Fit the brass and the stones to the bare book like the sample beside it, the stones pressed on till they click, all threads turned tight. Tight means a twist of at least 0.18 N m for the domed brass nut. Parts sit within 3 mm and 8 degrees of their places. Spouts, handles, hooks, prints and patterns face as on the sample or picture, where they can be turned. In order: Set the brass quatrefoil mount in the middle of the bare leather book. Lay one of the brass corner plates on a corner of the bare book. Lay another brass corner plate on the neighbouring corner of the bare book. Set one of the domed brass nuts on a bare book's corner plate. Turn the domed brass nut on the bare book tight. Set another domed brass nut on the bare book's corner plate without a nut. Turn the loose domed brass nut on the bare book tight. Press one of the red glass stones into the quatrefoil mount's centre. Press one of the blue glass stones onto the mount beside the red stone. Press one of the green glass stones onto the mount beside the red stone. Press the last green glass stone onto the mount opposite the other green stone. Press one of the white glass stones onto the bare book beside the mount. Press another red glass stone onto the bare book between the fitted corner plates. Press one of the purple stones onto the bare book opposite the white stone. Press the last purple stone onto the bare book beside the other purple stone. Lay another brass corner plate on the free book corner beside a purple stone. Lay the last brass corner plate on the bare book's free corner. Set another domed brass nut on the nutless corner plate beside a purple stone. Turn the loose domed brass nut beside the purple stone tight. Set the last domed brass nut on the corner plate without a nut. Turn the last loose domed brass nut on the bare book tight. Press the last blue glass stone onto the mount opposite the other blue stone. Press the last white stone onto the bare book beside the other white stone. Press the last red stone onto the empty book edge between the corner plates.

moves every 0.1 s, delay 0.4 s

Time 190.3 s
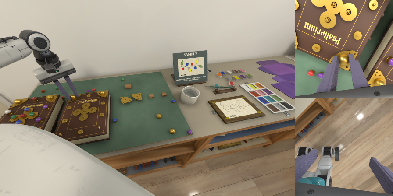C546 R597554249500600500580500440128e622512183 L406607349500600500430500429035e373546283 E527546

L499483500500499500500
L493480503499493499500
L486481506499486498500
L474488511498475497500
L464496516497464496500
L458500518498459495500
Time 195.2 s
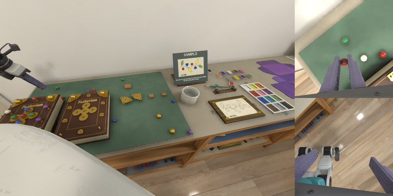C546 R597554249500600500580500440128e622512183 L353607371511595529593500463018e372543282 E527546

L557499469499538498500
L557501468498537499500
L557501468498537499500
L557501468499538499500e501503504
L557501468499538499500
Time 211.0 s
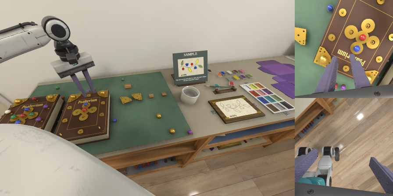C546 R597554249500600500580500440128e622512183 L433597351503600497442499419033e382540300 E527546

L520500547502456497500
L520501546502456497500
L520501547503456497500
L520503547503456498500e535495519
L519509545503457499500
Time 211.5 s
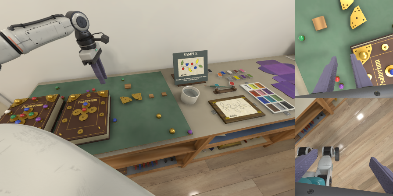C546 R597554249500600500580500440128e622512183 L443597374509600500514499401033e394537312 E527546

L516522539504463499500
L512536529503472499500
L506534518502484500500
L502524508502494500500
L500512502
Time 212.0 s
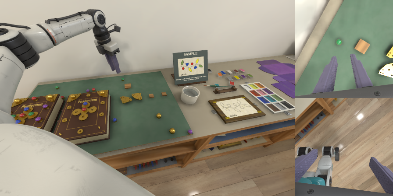C546 R597554249500600500580500440128e622512183 L455599401508599512586499449033e418537326 E527546

L499504500501500500500
hold
hold
L500507501
L500514501500500501500
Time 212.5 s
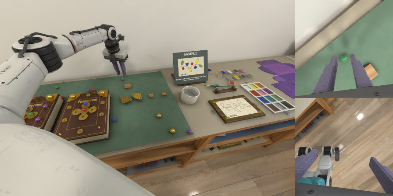C546 R597554249500600500580500440128e622512183 L458612407506599516595499469033e423542327 E527546

L500517501
L500516500
L500513500
L500509500
hold
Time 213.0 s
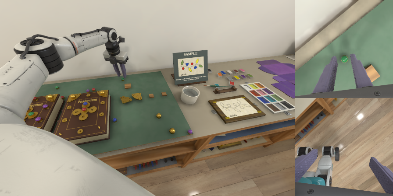C546 R597554249500600500580500440128e622512183 L458616407505599516595500469033e424544328 E527546

L500501500
L500500500500500500467
hold
hold
hold
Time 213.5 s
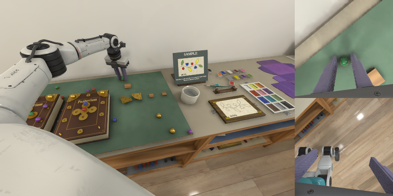C546 R597554249500600500580500440128e622512183 L458621407505598517595501469033e424546328 E527546

hold
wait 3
L497490491500502500500
L494478480500506500500
Re501500500 L491468467500510499500e457482484
L489463457499513499500
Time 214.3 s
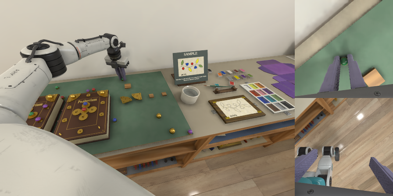C546 R597554249500600500580500440128e622512183 L458621407505599517595501469018e424546328 E527546

L487462450499514500500
L486466447499515500500
L485476443499517500500
L484487439498518500500
L483496437498518500500
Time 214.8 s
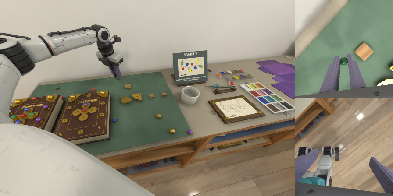C546 R597554249500600500580500440128e622512183 L454607391508598517589501453018e407540321 E527546

L483499437498519500500
L483501436498519500500
L484501438499518500500
L487504448499516500500e481507458
L490507460498512500500e488508468
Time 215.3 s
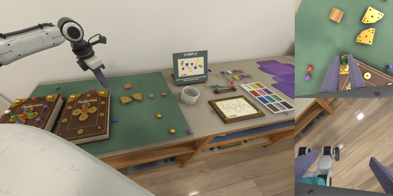C546 R597554249500600500580500440128e622512183 L445598359513598513569501428018e384540301 E527546

L494511477498507500500
L497513491499503500500
L499509498
hold
L500500500
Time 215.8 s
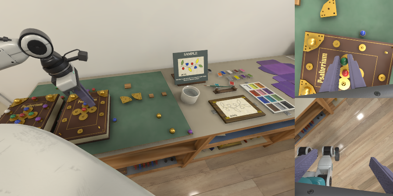C546 R597554249500600500580500440128e622512183 L438600331516598509547501411018e371543278 E527546

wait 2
L500501501
L501503501
L501505500
L500505500
L500505500
L500505500
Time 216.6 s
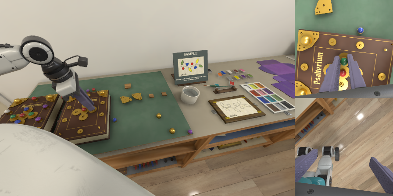C546 R597554249500600500580500440128e622512183 L438603330516598508545500411018e370543276 E527546

L500503500
hold
hold
L500505500
L500508500
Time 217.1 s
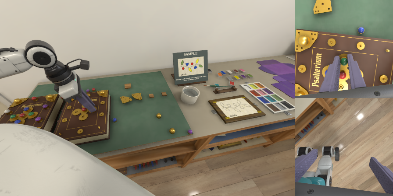C546 R597554249500600500580500440128e622512183 L438606330516598508545500411018e370543276 E527546

L500509500
hold
L500503500
L499499500
L500498500
hold
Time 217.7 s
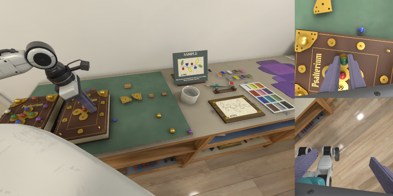C545 R597554249500600500580500440128e622512184 L438606331516598509545501411018e370543276 E527546

hold
hold
L500500500
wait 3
L500500500500500500510
hold
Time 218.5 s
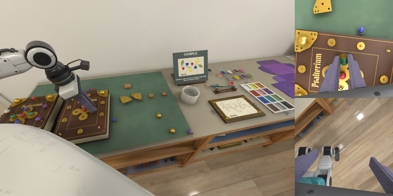C546 R597554249500600500580500440128e622512183 L438606330516598508545500411018e370542276 E527546

hold
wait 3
L500491500
L498481501500499500500
L491478506500495500500
L482480512500490500505
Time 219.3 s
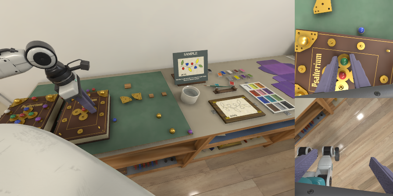C546 R597554249500600500580500440128e622512183 L438606330516598508545500411028e370542276 E527546

L468488522500483500500
L456496530500476500500
L450500534500472500500e499502494
L448501535500471501500e500503500
L447501536500470501500
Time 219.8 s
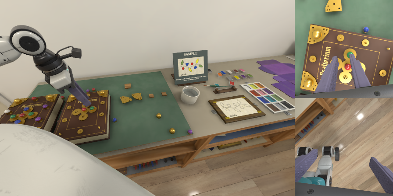C546 R597554249500600500580500440128e622512183 L430596336514598511558500419028e370542274 E527546

L447501536500470501500
L447500536500470501500
L447500537501470501500
L447500537501471501500
L447501537501471501500
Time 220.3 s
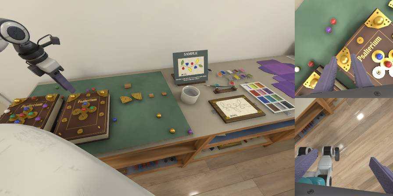C546 R597553249500600500580500440128e622512183 L404596353508599515590499457033e370543274 E527546

L448504537501470501500
L450510535500471502500
L457524530500476502500
L467536524501482502500
L480533514502490502500
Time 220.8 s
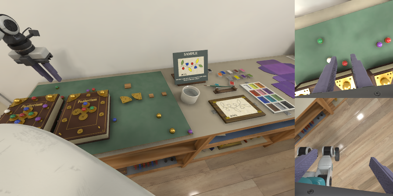C546 R597553249500600500580500440128e622512183 L375596373499599517599499512033e374541285 E527546

L492524506501496501500
L498512503501499501500
hold
hold
L500500500
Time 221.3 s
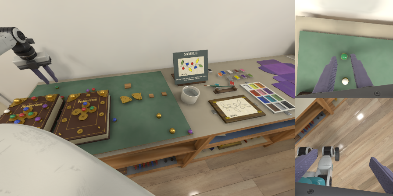C546 R597553249500600500580500440128e622512183 L357611384493599515589500545033e385543303 E527546

L501501500
L501507500
L501513500
L500516501e501500502
L500516500
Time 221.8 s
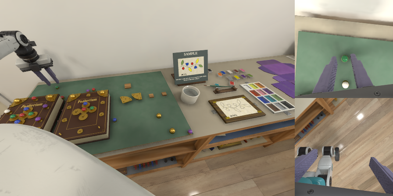C546 R597553249500600500580500440128e622512183 L357612385492598515589500545033e385543303 E527546

L500512500
L500508500500499500500
L500504500
hold
hold
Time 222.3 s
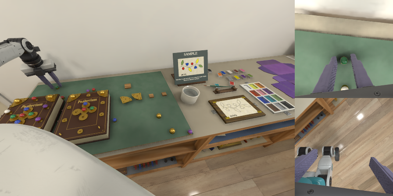C546 R597554249500600500580500440128e622512183 L357620385492598515589500545033e385544303 E527546

L500499500500500500467
hold
hold
hold
hold
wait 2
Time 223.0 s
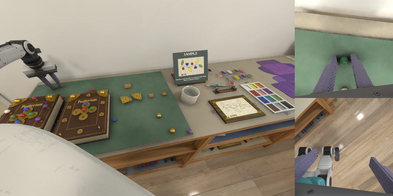C546 R597554249500600500580500440128e622512183 L357621385492598515589500545023e386545303 E527546

hold
L506491495500498500500
L513481488500494500500
L522471478500489500500
L530465471500486499500
L534463468499484499500
L537466466499483499500
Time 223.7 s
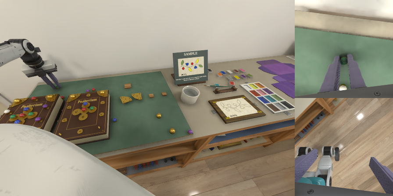C546 R597554249500600500580500440128e622512183 L360617382491598515587500549018e382543299 E527546

L540475463499481499500
L542484460499480499500
L543492459499479499500e494502486
L544498458498479499500e495503490
L545501458498479499500e497502494
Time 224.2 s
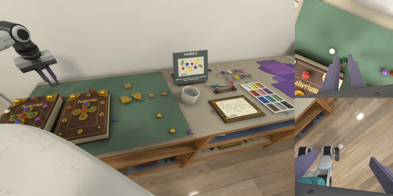C546 R597554249500600500580500440128e622512183 L379599365486598513568500574018e373541283 E527546

L546501458499478498500e498500498
L545501458499478498500e500500502
L543501459498480499500e502501507
L536505466498483499500
L526509475498487499500
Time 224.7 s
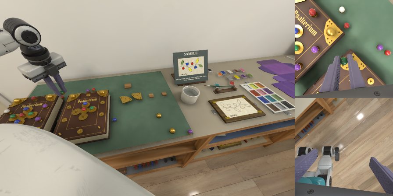C546 R597553249500600500580500440128e622512183 L400597345483598508537499593018e371541277 E527546

L515512486499493499500
L506512495
L502508498
hold
L500500500
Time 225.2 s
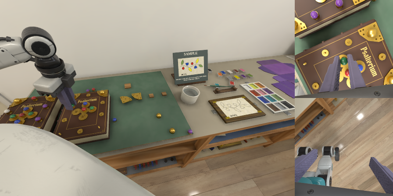C546 R597553249500600500580500440128e622512183 L419600327482598502506499600018e372541280 E527546

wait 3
L500502501
L500504501
L501504500
L501504500
L500505500
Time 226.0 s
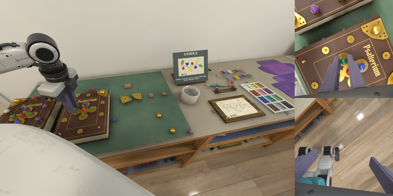C546 R597553249500600500580500440128e622512183 L420602326483599502506500600018e372541280 E527546

L500505500
L500504500
hold
hold
L500505500
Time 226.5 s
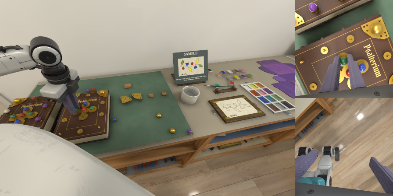C546 R597553249500600500580500440128e622512183 L420604327483599501506500600018e372541280 E527546

L500508500
L500509500
hold
L500503500
L500498500
L500497500
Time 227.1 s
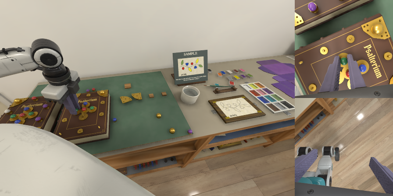C545 R597553249500600500580500440128e622512184 L419606327482598502506499600018e371541280 E527546

hold
hold
L500500500
hold
hold
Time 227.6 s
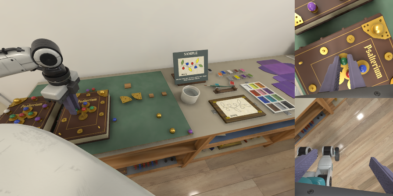C546 R597553249500600500580500440128e622512183 L420605326483599501506500600018e372541280 E527546

hold
L500500500500500500510
hold
hold
hold
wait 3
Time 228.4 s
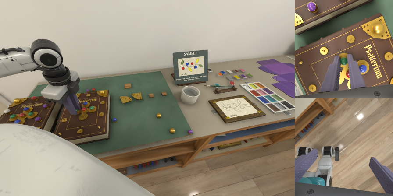C546 R597553249500600500580500440128e622512183 L420606327483599501506500600023e372541280 E527546

hold
L500490500
L498480501
L491477507500499499500
L480481514499499498505
L466489524499500497500
L454497533500500497500
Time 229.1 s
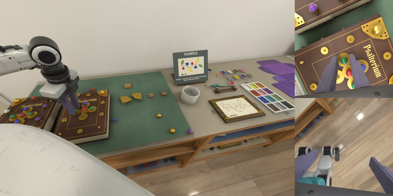C546 R597553249500600500580500440128e622512183 L419601327483599502506499600028e372541280 E527546

L448500537500500496500
L447500538500500496500e500502503
L446501538500500496500e503503511
L446501539500500496500e506501518
L447504537501500497500e509500523
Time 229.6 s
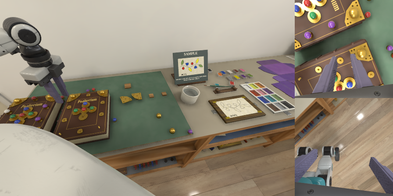C546 R597553249500600500580500440128e622512183 L403596339488599500505501600033e370540276 E527546

L451509535501500497500
L461523528501500498500
L473536521501500499500
L485535511
L495527504
